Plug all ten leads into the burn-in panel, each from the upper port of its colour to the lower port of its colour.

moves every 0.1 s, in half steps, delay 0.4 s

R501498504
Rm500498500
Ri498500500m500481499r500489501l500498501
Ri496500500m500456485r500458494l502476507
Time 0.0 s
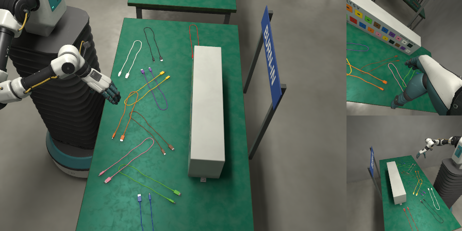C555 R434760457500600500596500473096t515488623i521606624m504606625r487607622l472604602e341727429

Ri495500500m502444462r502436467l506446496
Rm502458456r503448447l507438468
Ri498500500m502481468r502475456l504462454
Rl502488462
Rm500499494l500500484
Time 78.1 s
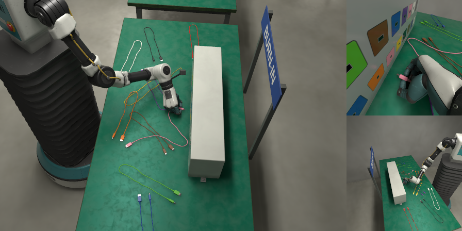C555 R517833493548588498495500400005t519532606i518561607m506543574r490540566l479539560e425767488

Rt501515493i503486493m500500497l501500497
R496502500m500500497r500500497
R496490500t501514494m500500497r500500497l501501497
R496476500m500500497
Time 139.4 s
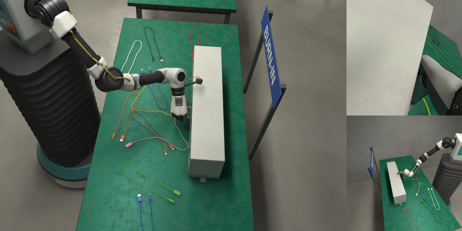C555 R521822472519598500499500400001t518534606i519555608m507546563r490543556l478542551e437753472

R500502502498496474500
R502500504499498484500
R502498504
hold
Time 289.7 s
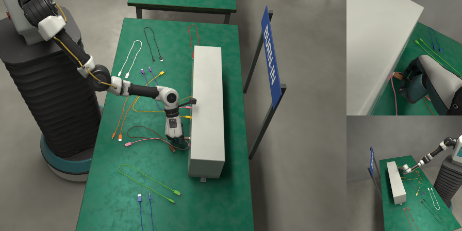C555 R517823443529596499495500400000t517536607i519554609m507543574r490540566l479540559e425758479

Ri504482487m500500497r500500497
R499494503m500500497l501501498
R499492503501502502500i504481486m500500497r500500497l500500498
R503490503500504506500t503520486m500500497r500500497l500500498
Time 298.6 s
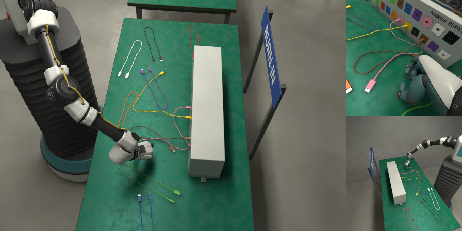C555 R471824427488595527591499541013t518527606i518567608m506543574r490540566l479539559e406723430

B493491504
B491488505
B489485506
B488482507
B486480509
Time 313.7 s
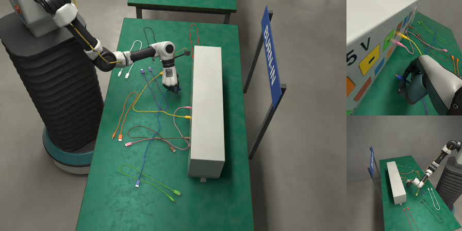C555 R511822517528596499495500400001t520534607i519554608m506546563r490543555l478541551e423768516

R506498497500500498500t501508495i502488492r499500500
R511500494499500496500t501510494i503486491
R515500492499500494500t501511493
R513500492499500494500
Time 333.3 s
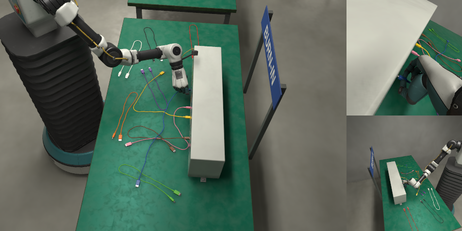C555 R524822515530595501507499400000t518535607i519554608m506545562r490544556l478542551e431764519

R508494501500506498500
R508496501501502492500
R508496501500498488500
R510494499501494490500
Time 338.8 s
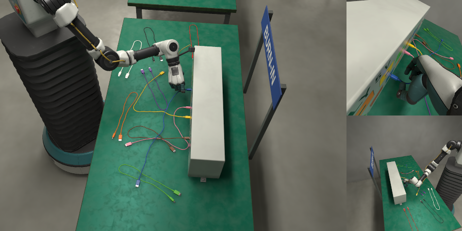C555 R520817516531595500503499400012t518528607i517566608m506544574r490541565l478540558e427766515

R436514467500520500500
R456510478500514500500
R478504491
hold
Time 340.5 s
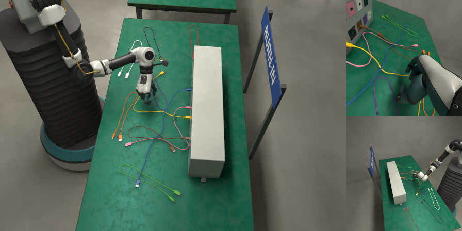C555 R480817497528596490466500406022t516521606i516573608m506543574r490540566l478539559e399770501

B499524452
B499517465
B499510480
hold
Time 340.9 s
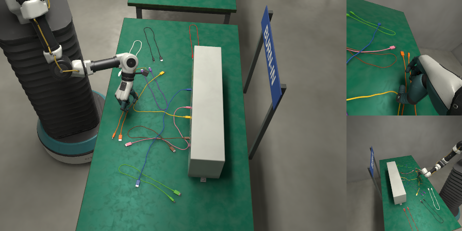C555 R453817483525595484445500416022t516521606i516573608m506543574r490540566l478539559e378770504

hold
hold
hold
hold
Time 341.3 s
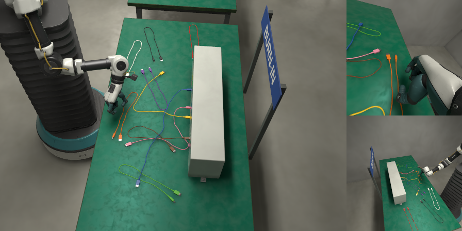C555 R442817479524595482438500422022t516521606i516573608m506543574r490540566l478539559e366770507

hold
hold
hold
hold
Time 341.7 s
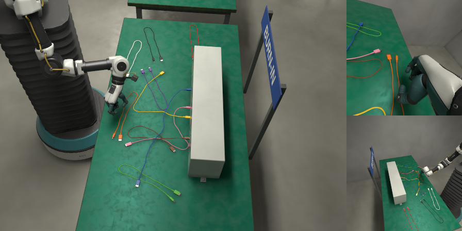C555 R442817479523595482438500422022t516521606i516573608m506543574r490540566l478539559e367770508

hold
hold
R497502485500506500500
R495506467500514500500
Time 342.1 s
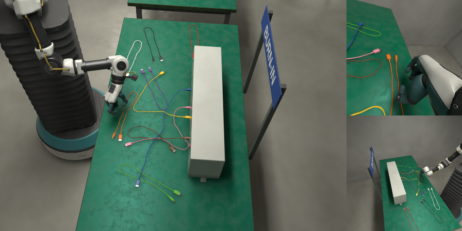C555 R442817479523595482438500422022t516521606i516573608m506543574r490540566l478539559e366770508

R492512445500524500500
R490516435500530500500
R489518428500532500500
R490516430500530500500
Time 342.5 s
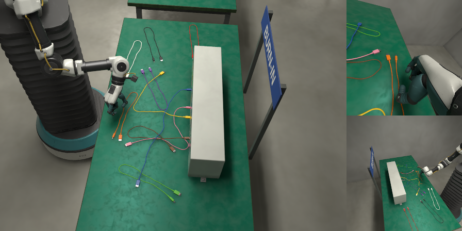C555 R442818478523595481437500422022t516521606i516573608m506543574r490540566l478539559e367770507

R492512445500524500500
R495508463498516501500
R496502483498508501500
R497498495
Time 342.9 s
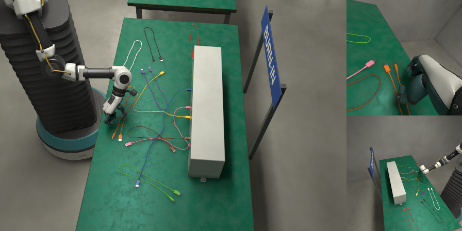C555 R440822463519596477422500438022t516521606i516573608m506543574r490540566l478539559e371766501

hold
hold
hold
R513512487500496500500
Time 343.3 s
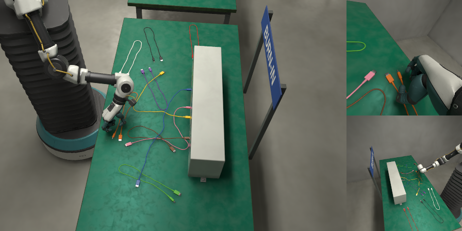C555 R439824456516596475416500446022t516521606i516573608m506543574r490540566l478539559e375763498

R524526472502494499500
R528532470502494499500
R521530477499496498500
R509530489
R502524496
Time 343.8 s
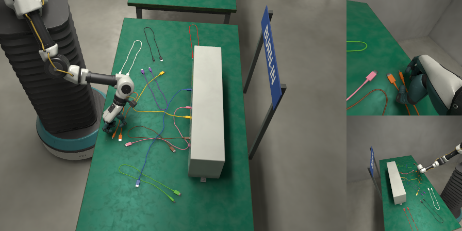C555 R440826454516596475417500445022t516521606i516573608m506543574r490540566l478539559e376763499

R498514501
hold
hold
Rt501504501i500495501
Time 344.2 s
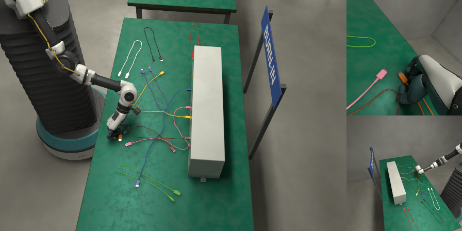C555 R444833450517596476418500443022t516521606i517573608m506543574r490540566l478539559e384762503

hold
hold
Ri501495500
Ri501495500
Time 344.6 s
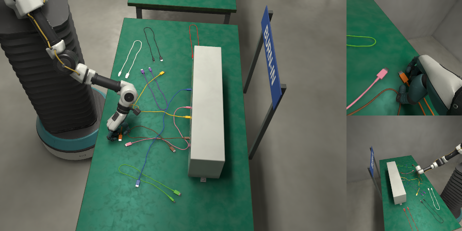C555 R444833449518595476418501443022t516521606i517573607m506543574r490540566l478539559e385762503

Rt501503500i501495500
Rt500498501i500495501
Ri500495501
hold
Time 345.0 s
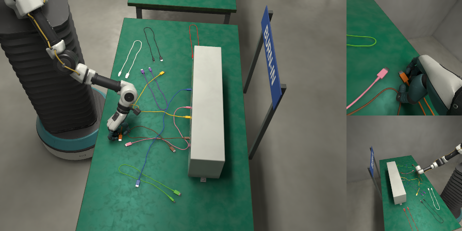C555 R444833450518595476418501443017t516523606i517566607m506543574r490540566l478539559e385762503

Ri501495500
Ri501495500
Ri501495500
Ri500495500
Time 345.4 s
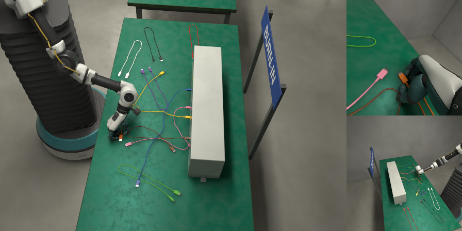C555 R444833449518595476418501443015t517522606i518561608m506543574r490540566l478539559e385762503

Ri500495500
Rt500500501i499500500
Rt501509499i502494496m500500498r500500499l501500499
Rt502517495i503487491m500500497r500500497l501500497
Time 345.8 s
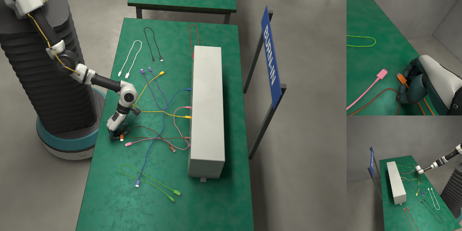C555 R444833449518595476418501443013t517522606i519556608m506543574r490540566l478539559e385762503

Rt502521493i504482488
R495504503t502520492i503481488m500500497r500500497
R494492502t502520490i504479486m500500497r500500497l501501497
R493478504501500502500m500500497
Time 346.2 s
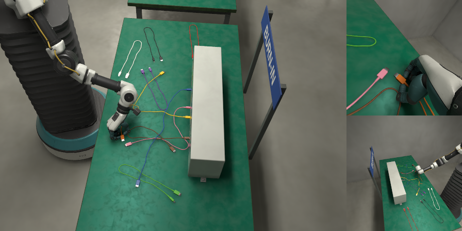C555 R444833449518595476418501443011t517523606i519554607m506543574r490540566l478539559e385762503

R492462520501496502500t502519488i505478483m500500497r500500497
R494454545500490500500t501514490i504481486m500500497r500501497l500500498
R493466579498482501500t500509492i503484489m500500497l500500498
R497484600498476501500t501512491i504482487m500500497r500501497l500500498
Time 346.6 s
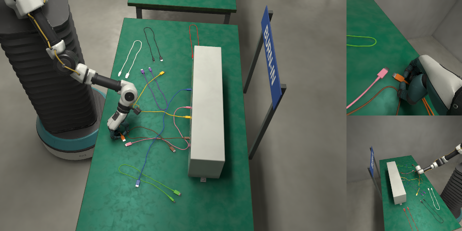C555 R444832450518595476418501443005t518530608i519555610m507543569r490540561l479539555e385762503

R511500589500476500500t501513490i504480485m500500497l500501498
R528508553500478500500t502515489i505478484m500501498r500501498
R544516502t501515490i504479485
R552522463t501510492i504483488m500501498r500501499l500501499
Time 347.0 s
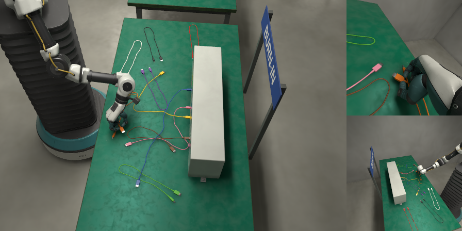C555 R443826458519595477422500437004t518531608i519556610m507543566r490541559l479540553e377764501

R538524460t500507494i503486491m500501498
R518526481t500509492i503484489m500501499r499501499
R503518498t500511491i504482487
Rt500507494i503485491
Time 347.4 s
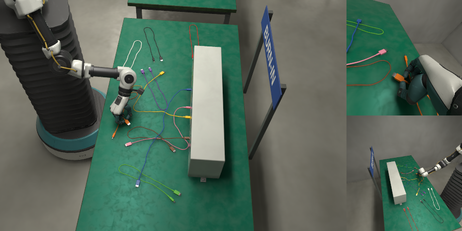C555 R450828468521596480432500427005t518531608i519556610m507544563r490542556l478541551e377768509

Rt500507494i503484490r500501500
Rt500510493i503482488
Rt500512492i504481487
Rt501514491i505479485
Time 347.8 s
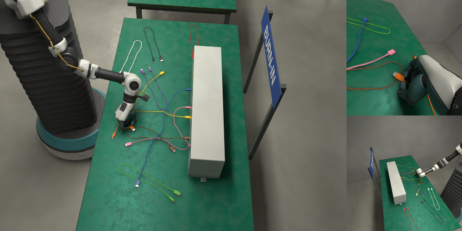C555 R454832464521596480432500427005t518531608i519556610m507545562r490543556l478542550e385765511

Rt500508495i502487492
Rt500501500i500498500
Rt500498500i500502500
R496502501500500500500t500495500i499504500
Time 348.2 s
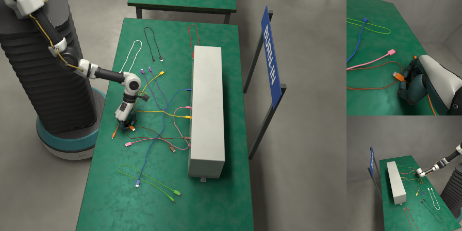C555 R454832464522595480432500427005t518531608i519556610m507545562r490543556l478542550e385765511

Rt499490499i498513498m500499502r500499502l500499501
R496500501t498487499i497518497m500499506r500498503l501498505
Rt498486500i497517497m500500507r500498507l500499504
Rt498490499m500500506r500500504l501499506
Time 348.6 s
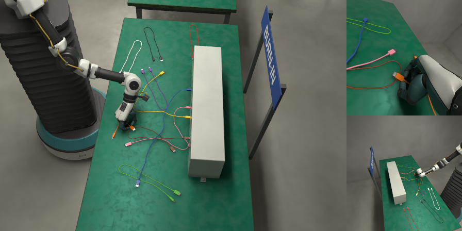C555 R454832464522595480432500427007t518530608i519557610m507545562r490543556l478542550e385765511

R499488503t499494499i500499500m500500506r500500502
R499472503i501495501m500499505r500500502l501499504
R496458515500504500500t500503499i500496501r500498505
R488460544500510500500t500505499i500496501r500499504l500500502
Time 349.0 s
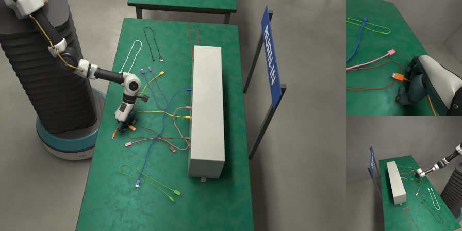C555 R454833464522595480432500427025t517519606i516574607m507544567r490541559l478540554e385765511

R483472572500516500500
R481484584500520500500t501505500
R483492579500520500500t501504500i500499500
R488496561500516500500
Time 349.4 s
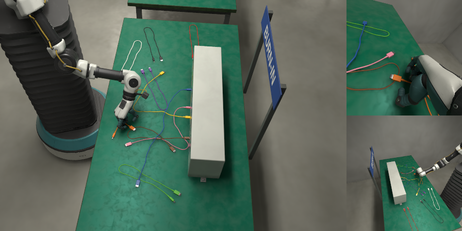C555 R453827465522595480431500428027t516516607i517572607m507544574r490540565l479539559e383766509

R492496539500510500500t500502500
R495496518t500502499i501496498
Rt500502500i500500499
R498498501i500501500
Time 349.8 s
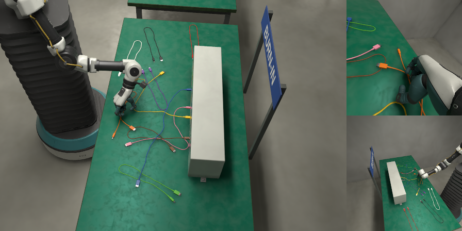C555 R450825481519595477422501437020t517522606i517570608m507544574r490540566l478539560e382769516

hold
B500500499
B503499491
B508498475
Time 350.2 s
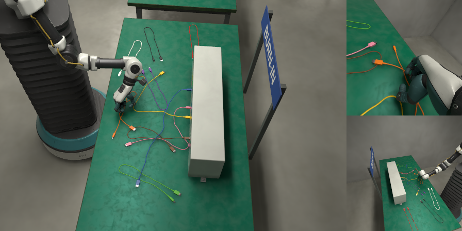C555 R449825484518595476420501440016t517524606i517567607m507544574r490540566l478539560e382769519

B513497457
B516495445
B517494440
B516495445
B512497458
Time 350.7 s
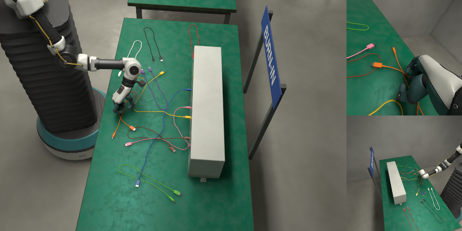C555 R447825481518595476418501442017t517525606i517570607m507544574r490540566l478539560e381769518

B507498476
hold
hold
hold
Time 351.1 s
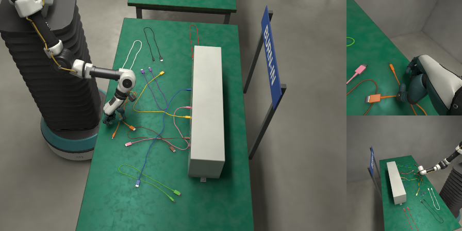C555 R437825463513595473410500457017t517525606i517570607m507544574r490540566l478539560e377769511

hold
hold
R504504493500508500500i500499500
R508510483500518500500
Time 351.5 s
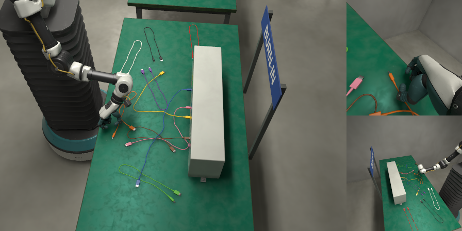C555 R433825459512595473408501461017t517525606i517570607m507544574r490540566l478539560e376769509

R513516474500526500500t501505499i501495499m500500499r500500499l501500499
R516518471499530501500t500501500i500499500m500500501r500499500l501500500
R512520475499524501500t501505498i501495498m500500499r500500499l500500499
R508520486500516500500t500499501i500501501m500500501r500500501l500500501
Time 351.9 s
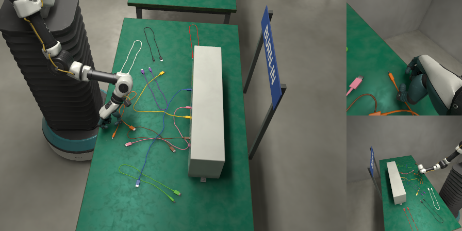C555 R433825459512595473407501462017t517525606i517569607m507544574r490540566l478539560e377769509

R503522494500508500500
R500520500t500498501
R497512503
hold
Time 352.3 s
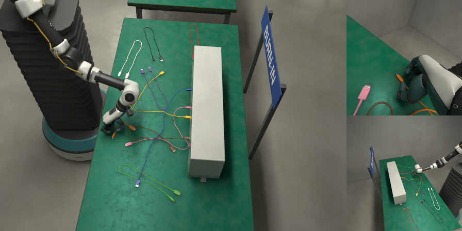C555 R436830453506595471402500480013t517528606i518566607m507544574r490540566l479539559e390763508

Rt500498501
Rt500498502i499501501
hold
Rt500503502i500496501
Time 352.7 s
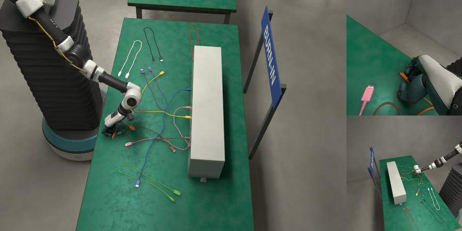C555 R437833452505595470401500483013t517528605i518567607m507544574r490540566l479539560e396759508

hold
Rt500504501
Ri500495500
hold
Rt500499501i501495501
